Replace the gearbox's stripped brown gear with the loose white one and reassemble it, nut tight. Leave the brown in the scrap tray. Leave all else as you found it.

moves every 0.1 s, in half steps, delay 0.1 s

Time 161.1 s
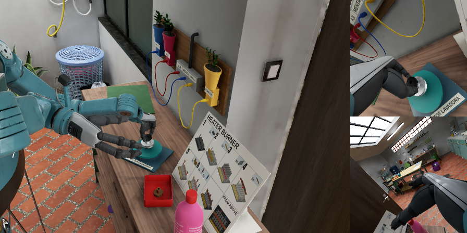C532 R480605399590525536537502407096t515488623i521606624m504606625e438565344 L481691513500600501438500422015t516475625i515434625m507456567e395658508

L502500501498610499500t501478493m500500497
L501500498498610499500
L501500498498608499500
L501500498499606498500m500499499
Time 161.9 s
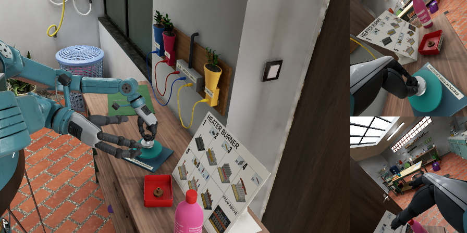C532 R480605399590525536537502407096t515488623i521606624m504606625e438565344 L481691512500600500419500559015t516474624i515434625m507455563e393642531

L501502498500608500500
L501502498500592500500
L501500498500574500500
L499500498502556501500
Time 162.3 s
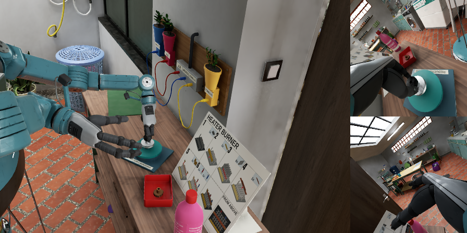C532 R480605399590525536537502407096t515488623i521606624m504606625e438565344 L481691512500600499479501598015t516474624i515434625m507455563e412633522

L499500498502532501500
hold
L501500498501502502500
hold
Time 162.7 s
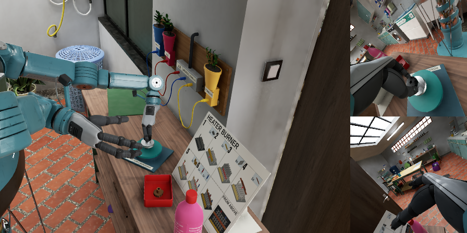C532 R480605399590525536537502407096t515488623i521606624m504606625e438565344 L481691512501600499505501600015t516474624i515434625m507455563e422626515

hold
L501500498500498500500t499481494i503518494
L501500498500494500500t500491498i502508498
L500500500500484500500t501500500i500499500
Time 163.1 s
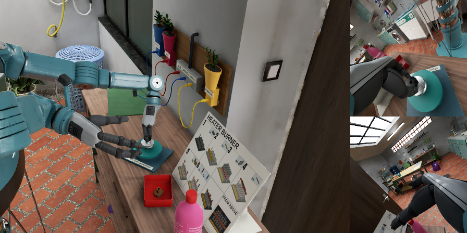C532 R480605399590525536537502407096t515488623i521606624m504606625e438565344 L481691512500600500504500600015t516475624i515434625m507455563e423625514

L500500500500470500500t501500500
L500502500500444500500t500501500i499498500
L500502500500424500500t500501500i500498500
L499500502500408500500t501503500i500496500
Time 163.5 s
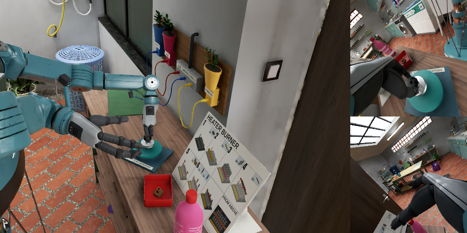C532 R480605399590525536537502407096t515488623i521606624m504606625e438565344 L481691512500600500482500598018t516477625i515432625m507455563e413633521

L499500502500398500500t500507500i500492500m500501505
L500500500499392498500i500494500m500502507
L501500498499392498500t499503500m500501509e428540508
L501498498499392498500t500499500
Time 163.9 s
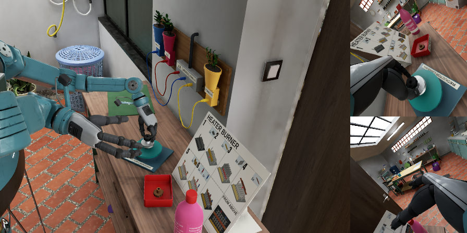C532 R480605399590525536537502407096t515488623i521606624m504606625e438565344 L481692512499600501422499563027t515483625i515425625m507457567e394641531

L502498501498390499500t500499500m499499504e470548465
L501498502498388499500
L501500502500388500500
L499502502502388501500m500500501
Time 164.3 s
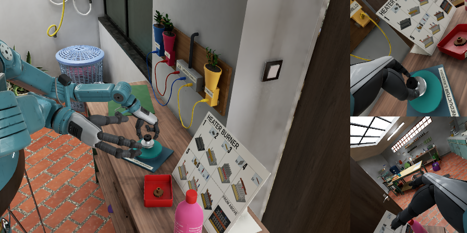C532 R480605399590525536537502407096t515488623i521606624m504606625e438565344 L481691512500600499401500490027t515483625i515424625m506457573e387651525

L500502500502386501500
L500500500502386501500
L500500500501388502500
L499500498499394502500
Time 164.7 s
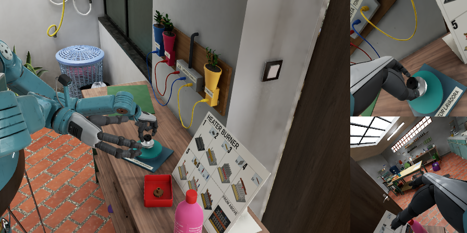C532 R480605399590525536537502407096t515488623i521606624m504606625e438565344 L481691513501600500439500421028t515483625i515424625m506457574e395658507

L499500496499408502500e570472444
L499500496501432502500
L499500498501464502500
hold
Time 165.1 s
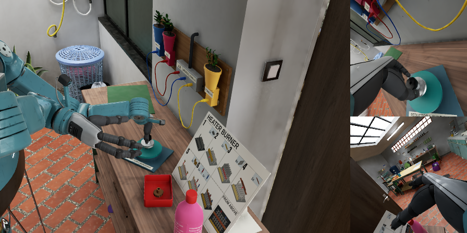C532 R480605399590525536537502407096t515488623i521606624m504606625e438565344 L481691513501600500500500400028t515483625i515424625m506457574e408654494

hold
hold
Lt500497500i500503500
Lt500494500i500505500
Li500505500
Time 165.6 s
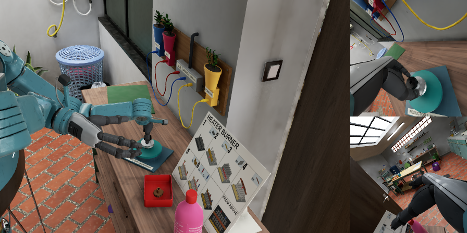C532 R480605399590525536537502407096t515488623i521606624m504606625e438565344 L481691513500600500505500400027t515482625i515424625m506457574e410653493

Lt500495500i500505500
Lt500495500i500506500
Lt500495500i500506500
Lt500500499i500506500
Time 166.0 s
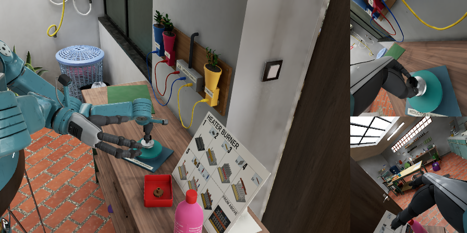C532 R480605399590525536537502407096t515488623i521606624m504606625e438565344 L481691513500600500505500400018t515476625i515431626m506457574e410653493

Lt500495499i500505499
Lt501487497i502512497m500500498
Lt502478494i503518494m500500497
L500500500500504500500t502477493i503520493m500500497
L502500501500524500500t502477493i503521493m500500497
